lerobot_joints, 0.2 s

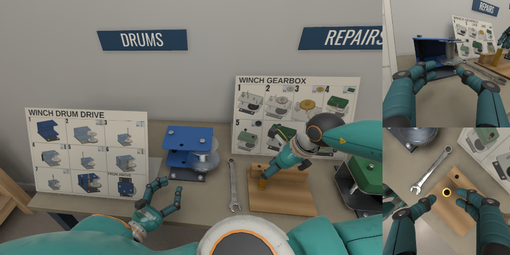R joints 104 119 -113 123 -80 44 -106, 365 -428 118, 30 21 -93, 56 -83 0, 38, tips 0 -28 145, 12 27 147, -12 26 147. L joints 17 14 -58 112 -59 -31 155, 377 -124 73, 79 -61 0, -61 -79 0, 38, tips 0 28 145, 12 -27 147, -12 -27 146. Torso joints 464. Base. Camera -11 -182 648, 75 -4 -66, -10 -99 -6
{"right_j1.pos": 103.7, "right_j2.pos": 118.5, "right_j3.pos": -113.0, "right_j4.pos": 123.1, "right_j5.pos": -79.6, "right_j6.pos": 44.0, "right_j7.pos": -106.3, "right_grip.pos": 30, "right_thumb_x.pos": 0.0, "right_thumb_y.pos": -28.0, "right_thumb_z.pos": 145.4, "right_index_x.pos": 11.5, "right_index_y.pos": 27.1, "right_index_z.pos": 146.7, "right_middle_x.pos": -11.5, "right_middle_y.pos": 26.4, "right_middle_z.pos": 146.8, "left_j1.pos": 17.1, "left_j2.pos": 13.5, "left_j3.pos": -58.4, "left_j4.pos": 111.7, "left_j5.pos": -58.7, "left_j6.pos": -30.7, "left_j7.pos": 155.3, "left_grip.pos": 30, "left_thumb_x.pos": 0.0, "left_thumb_y.pos": 27.6, "left_thumb_z.pos": 145.3, "left_index_x.pos": 11.5, "left_index_y.pos": -27.1, "left_index_z.pos": 146.6, "left_middle_x.pos": -11.5, "left_middle_y.pos": -26.9, "left_middle_z.pos": 146.3, "t1.pos": 464.0, "forward.pos": 0.0, "left.pos": 0.0, "turn_left.pos": 0.0}

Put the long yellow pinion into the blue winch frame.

{"right_j1.pos": 102.3, "right_j2.pos": 116.6, "right_j3.pos": -114.0, "right_j4.pos": 122.7, "right_j5.pos": -81.0, "right_j6.pos": 41.3, "right_j7.pos": -105.0, "right_grip.pos": 30, "right_thumb_x.pos": 0.0, "right_thumb_y.pos": -27.6, "right_thumb_z.pos": 145.4, "right_index_x.pos": 11.5, "right_index_y.pos": 26.6, "right_index_z.pos": 146.9, "right_middle_x.pos": -11.5, "right_middle_y.pos": 26.7, "right_middle_z.pos": 146.9, "left_j1.pos": 17.1, "left_j2.pos": 13.5, "left_j3.pos": -58.4, "left_j4.pos": 111.7, "left_j5.pos": -58.7, "left_j6.pos": -30.7, "left_j7.pos": 155.4, "left_grip.pos": 30, "left_thumb_x.pos": 0.0, "left_thumb_y.pos": 27.7, "left_thumb_z.pos": 145.3, "left_index_x.pos": 11.5, "left_index_y.pos": -27.4, "left_index_z.pos": 147.0, "left_middle_x.pos": -11.5, "left_middle_y.pos": -27.2, "left_middle_z.pos": 146.3, "t1.pos": 464.0, "forward.pos": -0.1, "left.pos": 0.0, "turn_left.pos": 0.0}
